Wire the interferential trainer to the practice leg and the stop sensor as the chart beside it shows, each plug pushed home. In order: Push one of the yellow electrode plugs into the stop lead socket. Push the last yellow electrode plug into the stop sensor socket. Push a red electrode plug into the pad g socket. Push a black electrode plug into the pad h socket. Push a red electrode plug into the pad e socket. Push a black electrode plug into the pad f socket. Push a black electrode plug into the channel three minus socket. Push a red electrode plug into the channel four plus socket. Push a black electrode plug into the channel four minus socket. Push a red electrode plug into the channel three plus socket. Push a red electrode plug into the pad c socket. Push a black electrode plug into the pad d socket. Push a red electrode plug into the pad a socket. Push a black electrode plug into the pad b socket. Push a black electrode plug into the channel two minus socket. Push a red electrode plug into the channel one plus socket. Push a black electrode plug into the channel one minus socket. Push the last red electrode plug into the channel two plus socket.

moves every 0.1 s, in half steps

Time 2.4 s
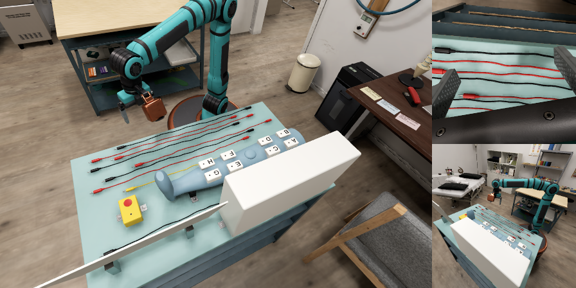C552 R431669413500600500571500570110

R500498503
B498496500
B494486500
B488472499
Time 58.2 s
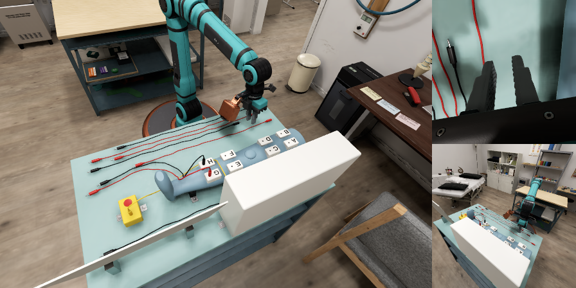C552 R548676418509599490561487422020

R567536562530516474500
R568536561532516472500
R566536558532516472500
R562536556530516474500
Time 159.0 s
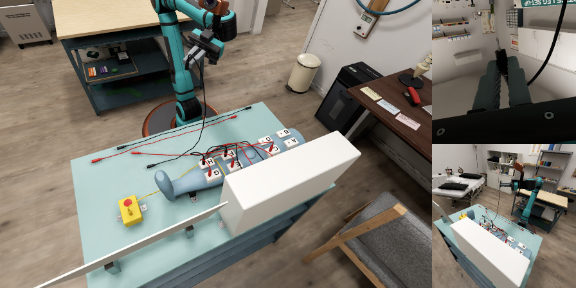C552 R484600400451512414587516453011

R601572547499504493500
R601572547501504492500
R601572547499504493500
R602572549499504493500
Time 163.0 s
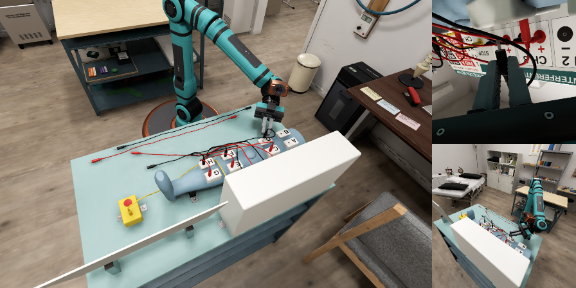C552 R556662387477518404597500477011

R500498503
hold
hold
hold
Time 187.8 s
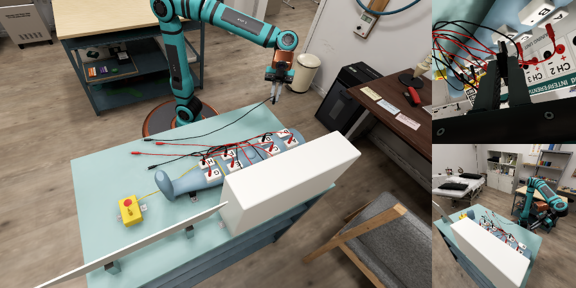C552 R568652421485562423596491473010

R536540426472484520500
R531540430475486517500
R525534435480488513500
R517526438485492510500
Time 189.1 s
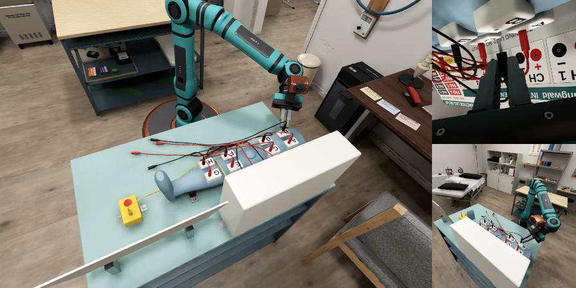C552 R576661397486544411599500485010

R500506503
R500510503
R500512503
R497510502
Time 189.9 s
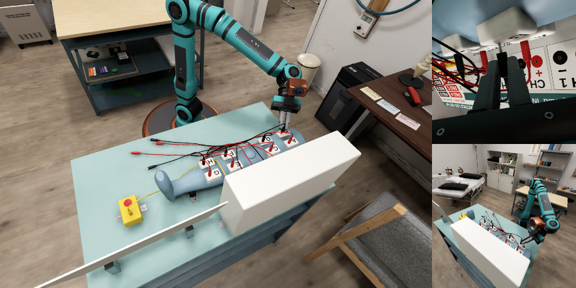C552 R576665398486544411599499485010

R497512500
R497514500
R497514500
R499516498
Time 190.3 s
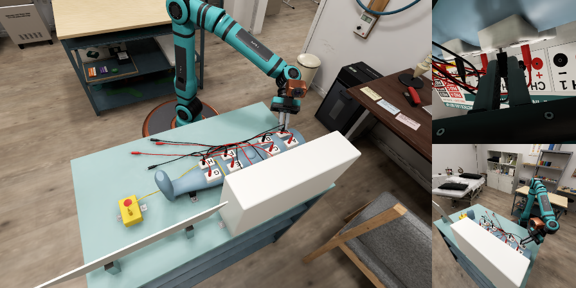C552 R576666398487543411599499485010

R499520498
R499522498
R499522498
hold
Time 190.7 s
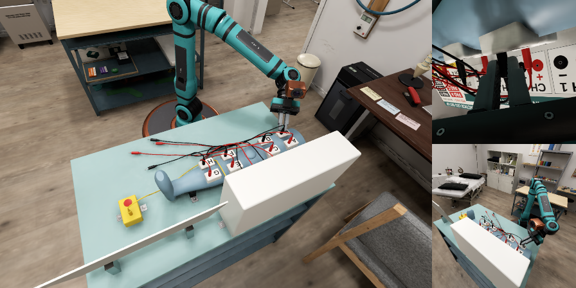C552 R576668398486542410599499485010

hold
R498506501506500501510
R498500504
R499498506
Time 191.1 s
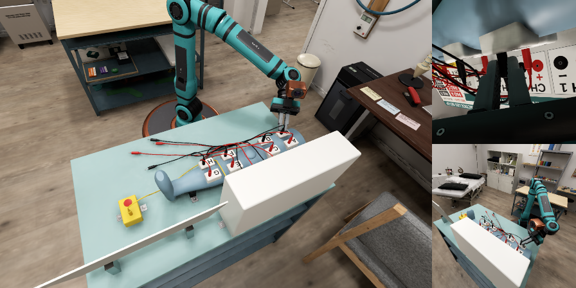C552 R576668398486543411599500484010

R499496508
R499490518
R501480530503500498500
R504466550503504495500
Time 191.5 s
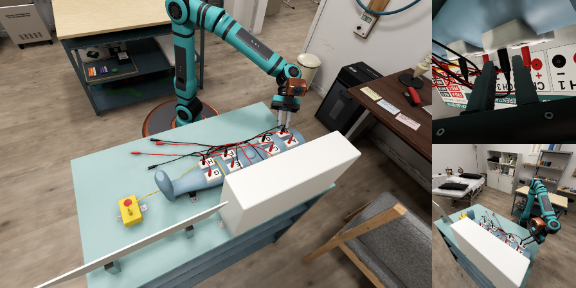C552 R577666402486544411599500484020

R508452568505510493500
R506442579508518491500
R498440581513524487500
R474452564515528483500
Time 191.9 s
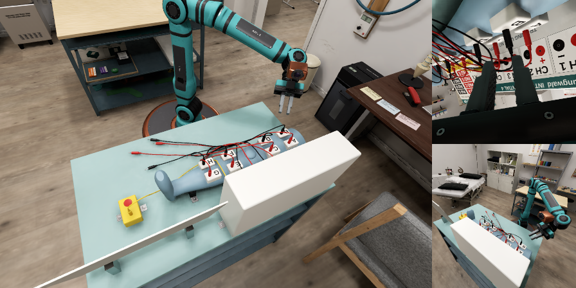C552 R577656415480550416596495473020

R445470543514530482500
R413496515515530483500
R392514499515530483500
R379524489516530482500
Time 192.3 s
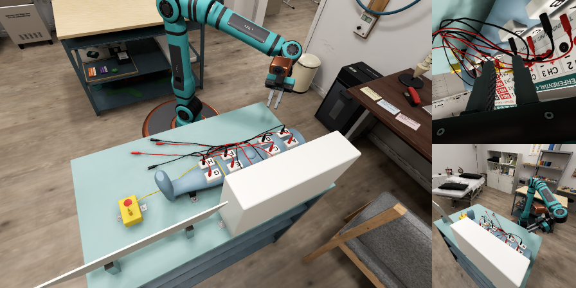C552 R565655418472559424590488458020

R375526487515532483500
R375526487515532483500
R375528487515532483500
R375528487515530483500
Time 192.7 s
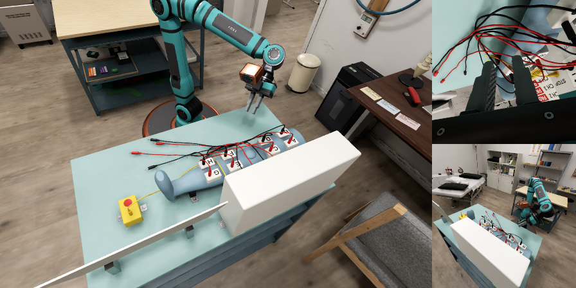C552 R540661415465570438577483438020

R375526487515530483500
R378526487515530483500
R379526486515530483500
R379526486513530484500
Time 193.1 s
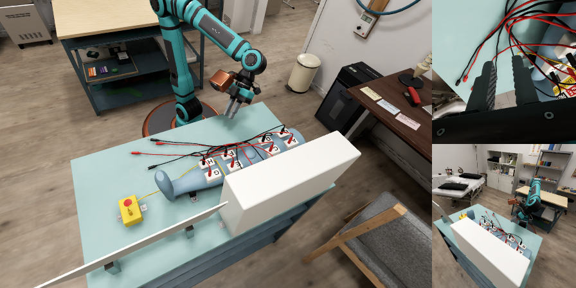C552 R518667413463580452562482424020

R378526484513530484500
R376526485513530484500
R378526487513530484500
R379526486513530484500
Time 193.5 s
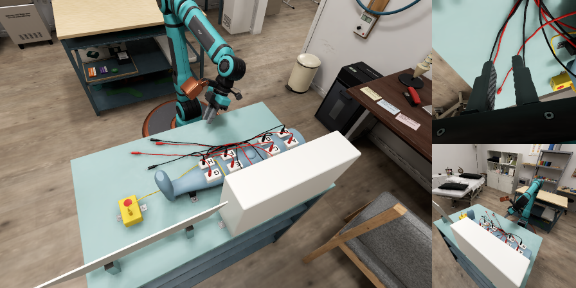C552 R499671410464586464547483413020

R379526486513530484500
R379526486513530484500
R379526486513528484500
R379526486513528484500
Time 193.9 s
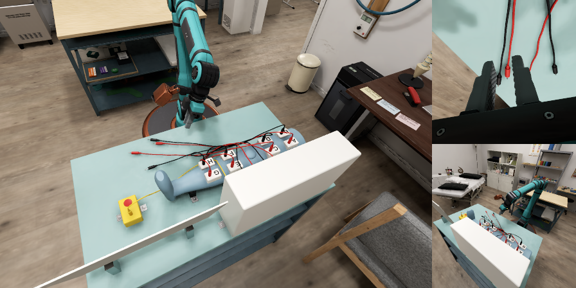C552 R478676408469592478529487405020

R379526486514528486500
R379526486514530486500
R381526485514528486500
R388526484514526486500
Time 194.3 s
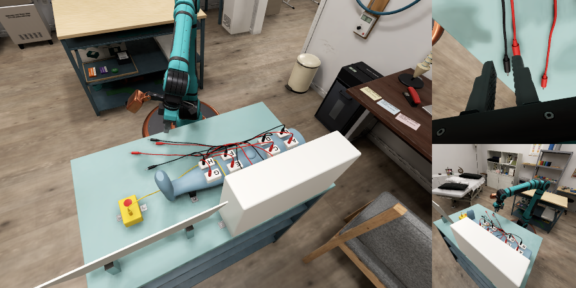C552 R454682405477597493508494400020

R399522488513524487500
R421518491508520491500
R445510495506514495500
R470504498
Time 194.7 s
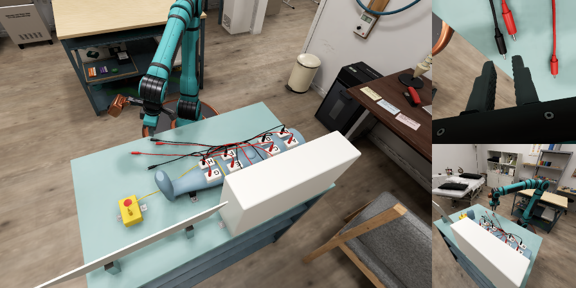C552 R441685403483599501496500400020

hold
hold
hold
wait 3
R502498503
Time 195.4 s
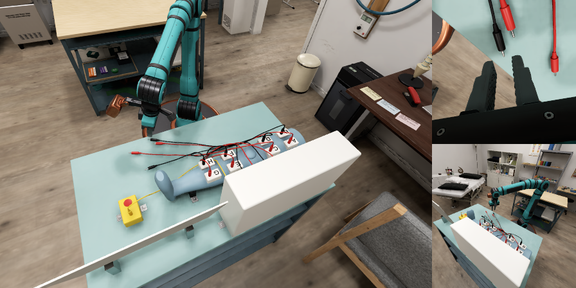C552 R440685403482598501496500400020

hold
hold
hold
R500502503500500503495
R500506503499500508500
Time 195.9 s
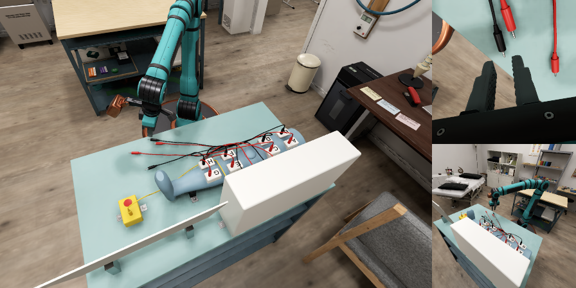C552 R441686403481598501496500400020

R498512504499500518500
R498516504501500527500
R499522506502500534500
R499528506503500536500
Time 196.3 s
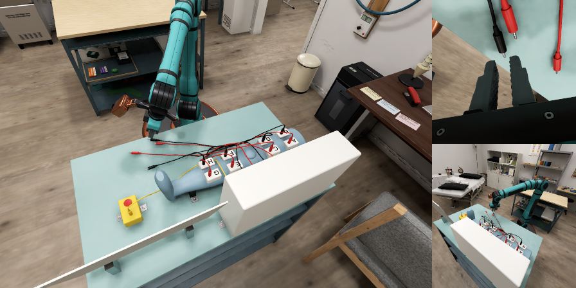C552 R440689403465594502496500400015

R501530504500500533500
R504530505500500526500
R505528503499500518500
R505526503
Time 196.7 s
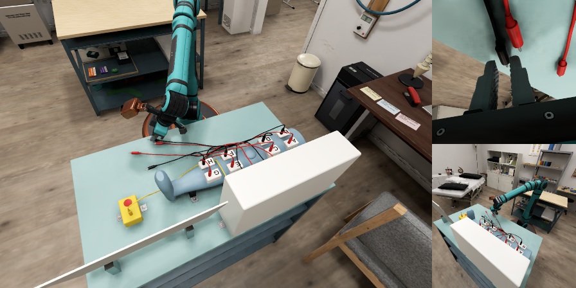C552 R441695404451587502496500400015

R504520502
R502514503
R502506503500500500500
hold
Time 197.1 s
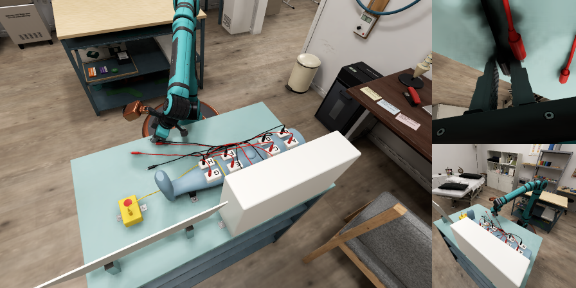C552 R442698404450587502496500400015

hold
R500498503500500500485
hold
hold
